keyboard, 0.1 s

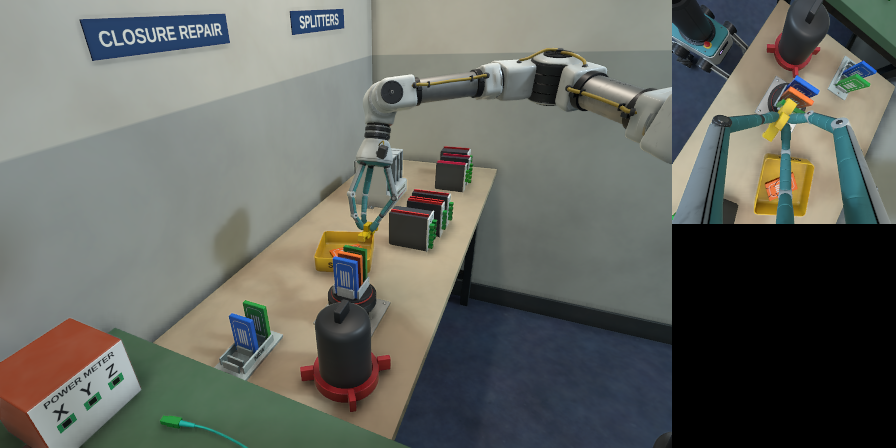R 46 447 837, -17 91 -37, -91 0 42, 10, tips 0 -15 199, 8 7 197, -5 7 197. Base. Camera 669, -3 46 89, 100 6 0

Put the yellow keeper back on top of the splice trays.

> a9 s9 x10
